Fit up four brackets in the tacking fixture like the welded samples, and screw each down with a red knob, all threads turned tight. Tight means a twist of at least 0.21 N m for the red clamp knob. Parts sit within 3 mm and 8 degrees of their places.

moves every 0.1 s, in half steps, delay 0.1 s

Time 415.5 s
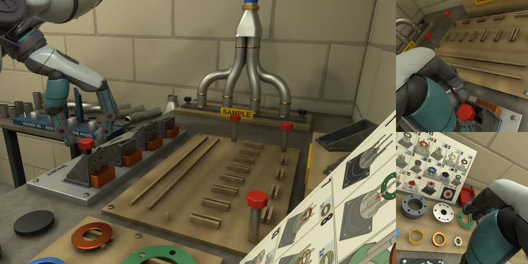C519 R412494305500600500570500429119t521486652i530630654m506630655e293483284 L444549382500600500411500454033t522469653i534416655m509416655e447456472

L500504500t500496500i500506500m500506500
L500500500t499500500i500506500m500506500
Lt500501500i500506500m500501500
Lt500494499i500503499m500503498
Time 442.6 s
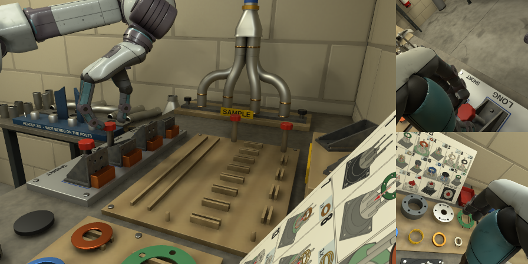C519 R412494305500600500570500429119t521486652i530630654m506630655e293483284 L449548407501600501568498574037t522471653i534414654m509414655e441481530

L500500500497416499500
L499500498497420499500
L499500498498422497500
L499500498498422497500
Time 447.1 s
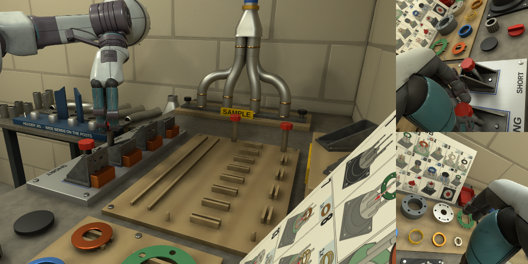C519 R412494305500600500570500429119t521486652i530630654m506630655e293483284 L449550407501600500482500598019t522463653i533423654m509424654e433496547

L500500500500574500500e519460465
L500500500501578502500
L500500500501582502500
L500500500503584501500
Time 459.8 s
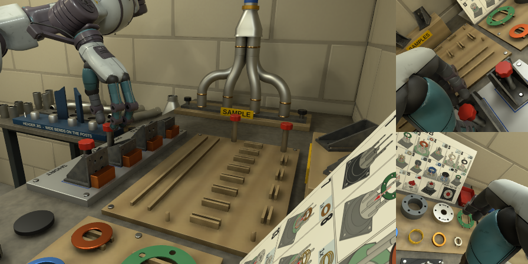C519 R412494305500600500570500429119t521486652i530630654m506630655e293483284 L449548408500600500412500547037t522471653i534413654m509413655e436473535

L499500498502400499500
L499500498503394498500
L499500498503402498500
L499500498503438498500
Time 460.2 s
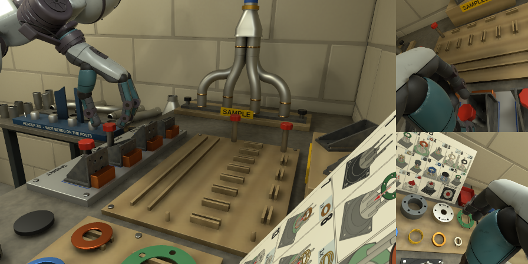C519 R412494305500600500570500429119t521486652i530630654m506630655e293483284 L448548408499600498402499479037t522471653i534413654m509413655e439452509

L499500498
hold
hold
hold
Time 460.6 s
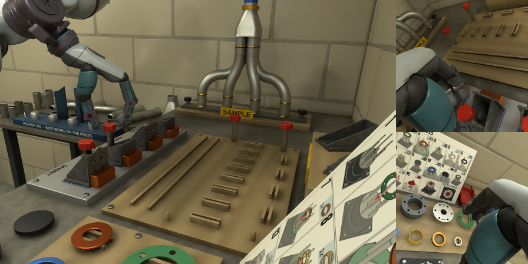C519 R412494305500600500570500429119t521486652i530630654m506630655e293483284 L448548407500600499411500454037t522471653i534413654m509413655e439447498

hold
hold
L500502500
hold
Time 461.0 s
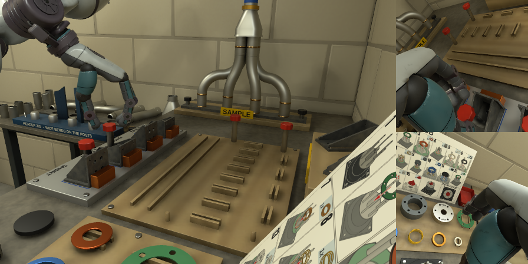C519 R412494305500600500570500429119t521486652i530630654m506630655e293483284 L448548407500600500411500454037t522471653i534413654m509413655e439447497

L500500500
hold
Lt500499500
L500506500t500496500i499503500m500504500
L500514500t500495500i499504500m500505500
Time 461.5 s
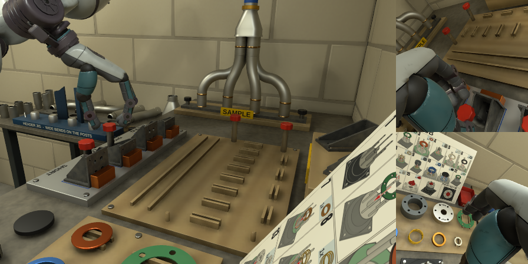C519 R412494305500600500570500429119t521486652i530630654m506630655e293483284 L448549407500600500411500454037t522471653i534413654m509413655e440447497

L500514500t500495500i500504500m500505500
L500508500t500496500i500504500m500505500
Lt499500500i500504500m500505500
Lt500502500i500504500m500505500
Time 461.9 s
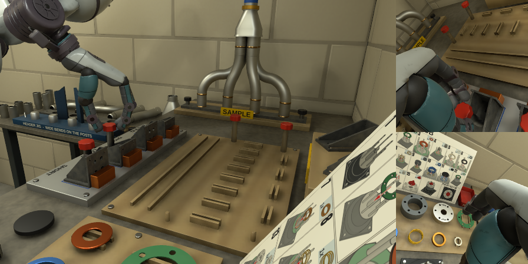C519 R412494305500600500570500429119t521486652i530630654m506630655e293483284 L448551407500600500411500454027t522466653i534418654m509419655e440448496

Li500504500m500501500
Li500504500
Li500505500
Lt500494499i500502499m500504499
L500500500500526500500t501486497i499505498m499507497e502518534
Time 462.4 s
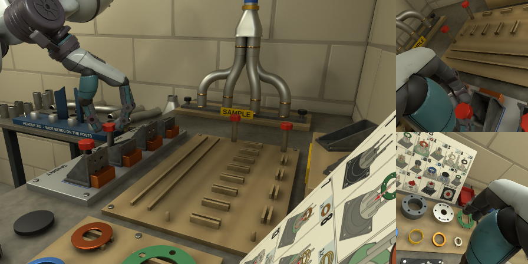C519 R412494305500600500570500429119t521486652i530630654m506630655e293483284 L448551407500600500411500454025t522468653i534423655m509422655e440448497

L500500500501568502500t501480495i498508497m499510496
L498500501498598501500t501484496
L499500503498606501500t501483495
L499500503498600501500t502479494i499510497m500511496
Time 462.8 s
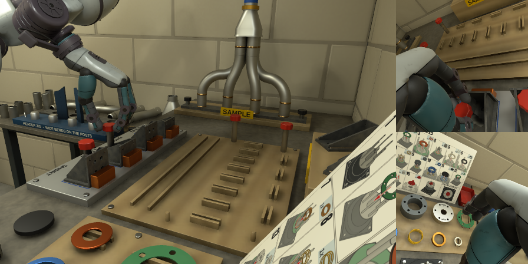C519 R412494304500600500570500429119t521486652i530630654m506630655e293483284 L448551407500600501400500491020t522464653i533424654m509424654e440454510

L500500500498594501500t501478493i499511496
L500500500498588501500
L500500500498584501500m499511495
L500500500498580501500
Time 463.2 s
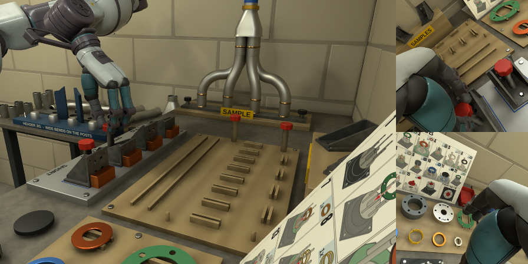C519 R412494305500600500570500429119t521486652i530630654m506630655e293483284 L448551407500600501417500555019t522464653i534424654m509424654e436475536

L500500500497578502500
L500500500497574502500
L500500500498572501500
L500500500501572502500
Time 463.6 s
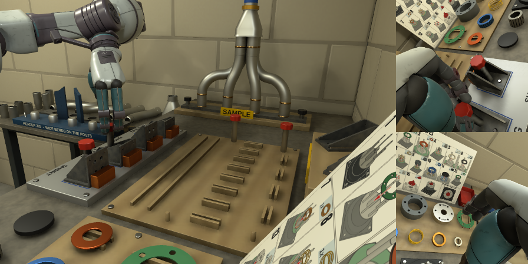C519 R412494305500600500570500429119t521486652i530630654m506630655e293483284 L448551407501600500458500591019t522464653i534424654m509424654e433492546

L500500500501572502500
L500500500501572502500
L500498500500572500500
L500500500501576502500
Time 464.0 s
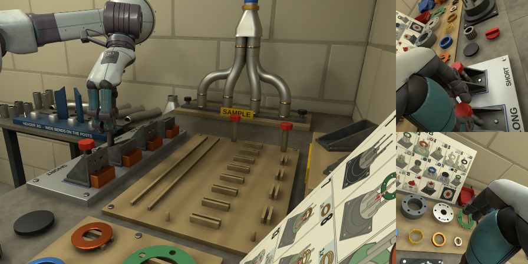C519 R412494305500600500570500429119t521486652i530630654m506630655e293483284 L448551407501600500507500600019t522463653i534424654m508424654e434490544

L500500500501580502500
L502500499501584502500
L500500500501592502500
L500500500501602502500
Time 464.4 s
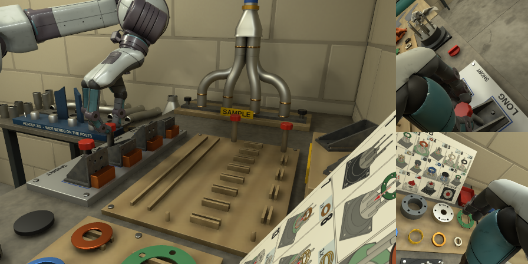C519 R412494305500600500570500429119t521486652i530630654m506630655e293483284 L448551407501600500558499581019t522463653i534424654m508424654e439481534

L500500500503608501500
L499500498503610501500
L499500498502612499500
L500500500502614499500t500479494
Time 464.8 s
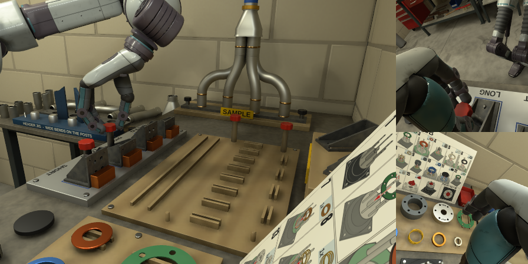C519 R412494305500600500570500429119t521486652i530630654m506630655e293483284 L448551407501600499598500521019t522463653i534424654m508424654e446472513

L500500500503614498500e513462394
L499500498503612498500
L499500498503612498500e501466417
L500500500503608498500
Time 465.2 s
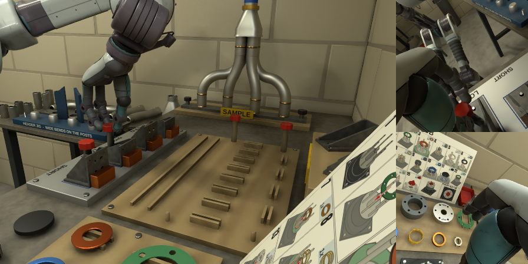C519 R412494305500600500570500429119t521486652i530630654m506630655e293483284 L448551407500600498584499446019t522464653i534424654m509424654e450466493

L500498500503574498500
L500498500502532496500t499479493
hold
hold
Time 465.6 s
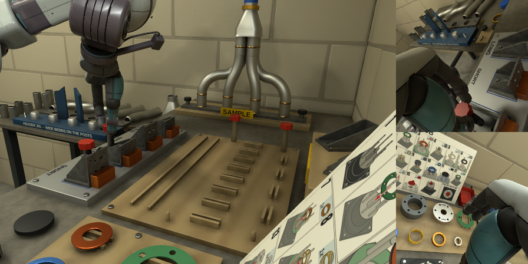C519 R412494305500600500570500429119t521486652i530630654m506630655e293483284 L448551407499600499545499411019t522463653i534424654m509424654e450463485

L500496500t499483495i498508498m500509497
L500494500502498499500t500493498i499503499m500503499
L500488500502484499500t500501500i500500499m500500499
L500484500501466497500i500499500m500500499
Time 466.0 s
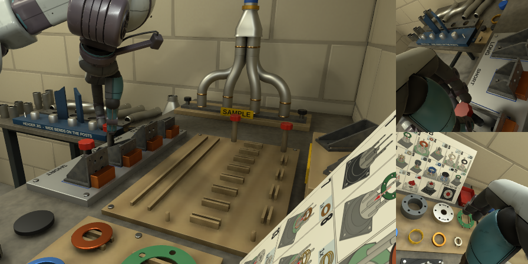C519 R412494305500600500570500429119t521486652i530630654m506630655e293483284 L448551407500600499546500411020t522464653i534423654m509423655e450463485

L500484500501434497500m500500499
L501492502499408498500t500501500m500499500
L502500503500394500500t500503500i500498500m500497500
L502504503500392500500t500506500i500493500m500492500
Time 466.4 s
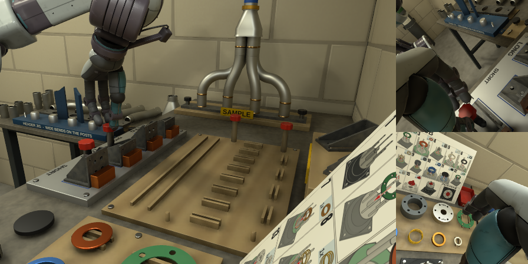C519 R412494305500600500570500429119t521486652i530630654m506630655e293483284 L448548407501600499578499437022t522465653i534422654m509422654e449463490

L501502502500390500500i500493500m500492500
L501500502498390501500t500503500
L501498502497390499500i499498500
L500500504497392499500i499499500
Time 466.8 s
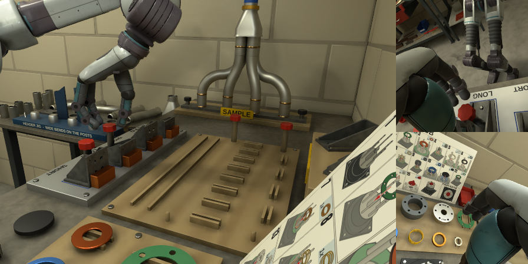C519 R412494305500600500570500429119t521486652i530630654m506630655e293483284 L448549407501600501600499508036t522470653i534415654m509414654e447468507

L499502503497394499500e462540614
L499502503497396499500i500499500
L498500501497404499500
L498500501497412499500
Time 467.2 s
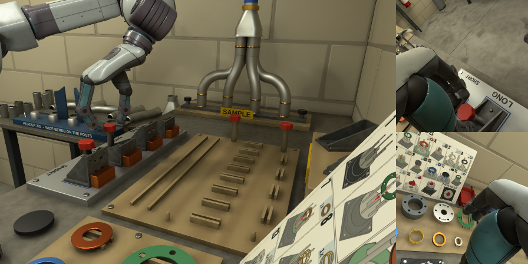C519 R412494305500600500570500429119t521486652i530630654m506630655e293483284 L449549407501600501567498574037t522471653i533414654m509413654e440475529

L500500500497420499500e467530562
L499500498497424499500
L499500498499428498500
L497500499499430498500e472460519
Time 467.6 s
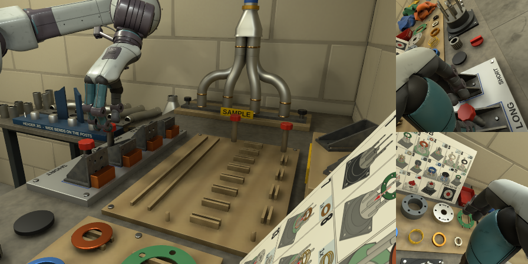C519 R412494305500600500570500429119t521486652i530630654m506630655e293483284 L449548407500600501516499599037t522471653i533413654m509413654e433480542

L498500501499432498500
L498500501501436497500e480440498
L497500499501436497500e500494500
L499502498501432497500e517528497
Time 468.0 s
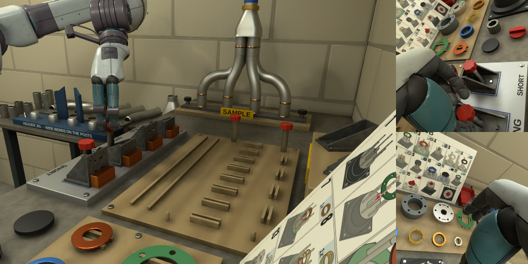C519 R412494305500600500570500429119t521486652i530630654m506630655e293483284 L448548408500600500469499595037t522471653i533413654m509413654e429471544

L503502501499428498500e525532483
L503502501501424497500e524484462
L500500500501418497500t499500500
L496498498502416496500
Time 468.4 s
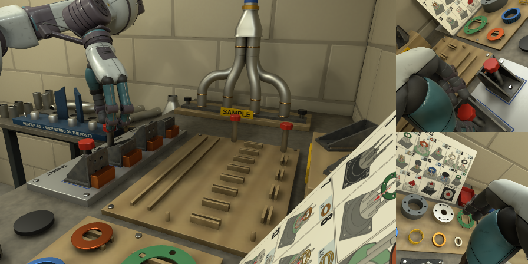C519 R413494305500600500570500429119t521486652i530630654m506630655e293483284 L449549408499600500427499569037t522471653i533413654m509413654e432474540

L498498497502412496500
L499500498502404496500
L502500499501398497500
L502500499502394499500
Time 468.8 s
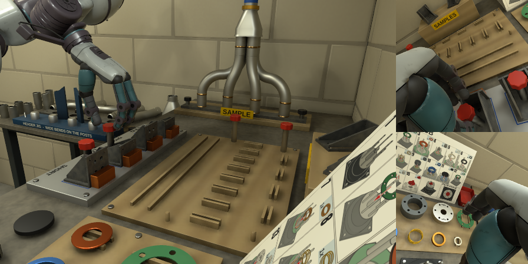C519 R412494305500600500570500429119t521486652i530630654m506630655e293483284 L448549407499600500401499513037t521471653i533413654m509413654e435453519

L499500498503408498500
L499500498503446498500
hold
hold
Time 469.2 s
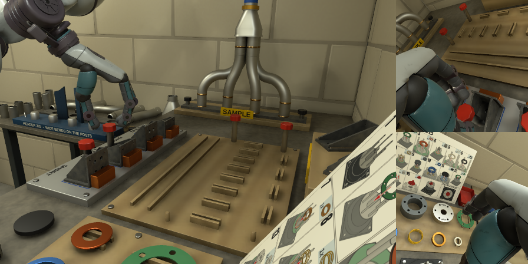C519 R412494304500600500570500429119t521486652i530630654m506630655e293483284 L448549407500600499411500455037t521471653i534413654m509413654e436441496

hold
hold
hold
L500500500
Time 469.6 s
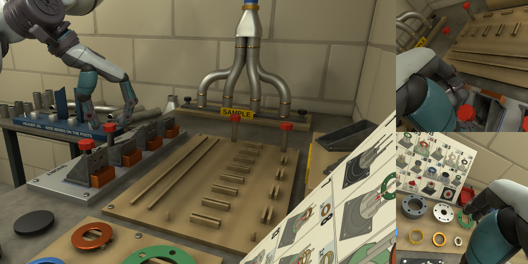C519 R412494305500600500570500429119t521486652i530630654m506630655e293483284 L448549407500600500411500454037t521471653i534413654m509413654e436441495

hold
hold
hold
hold
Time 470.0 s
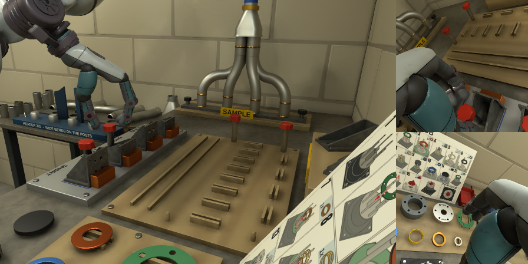C519 R412494305500600500570500429119t521486652i530630654m506630655e293483284 L448549407500600500411500454037t521471653i534413654m509413654e436441495

L500508500t500498500i500502500m500502500
L500516500t500496500i500504500m500504500
L500514500
L500506500t500497500i500504500m500504500
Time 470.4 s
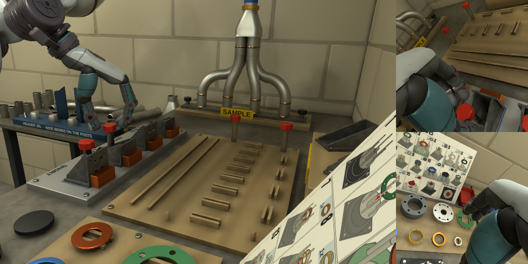C519 R412494305500600500570500429119t521486652i530630654m506630655e293483284 L448550407500600500411500454034t521469653i534415654m509415654e437442495

Lt500497500i500504500m500504500
Li500504500m500504500
Lt500501500i500504500m500504500
Li500504500m500504500
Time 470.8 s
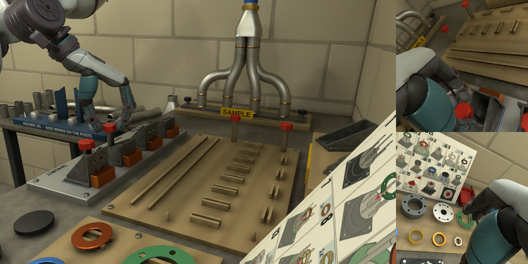C519 R412494305500600500570500429119t521486652i530630654m506630655e293483284 L448551407500600500411500454026t521466653i533420654m509420654e437442494

Li500499500m500504500
L500500500500506500500i500501500m500499500
L500500500500542500500t501491499i499504499m500503499
L500500500500584500500t501484496i499508498m500506497
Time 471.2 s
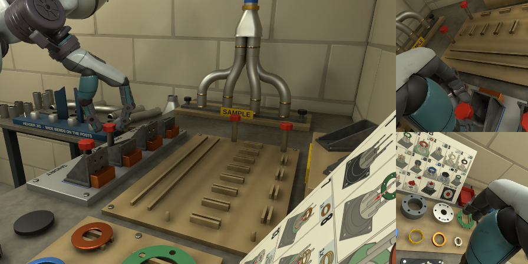C519 R412494305500600500570500429119t521486652i530630654m506630655e293483284 L448551407500600500409500458025t521467653i534422655m509423654e437442495

L499500503498606501500t501486497
L499500503498606501500t501484496i499508498m500508497
L501500502498600501500t501482495i499510497m499509497
L500500500498592501500t501480494i498511496m499510496
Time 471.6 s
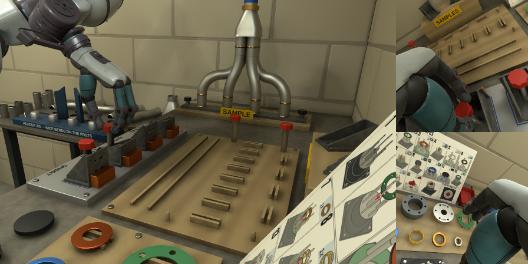C519 R412494305500600500570500429119t521486652i530630654m506630655e293483284 L448551407500600501404500527021t522464653i534423655m509423654e436453519

L500500500498586501500t501479493
L501500502498578501500
L501500502498574501500e486584565
L500500500498572501500
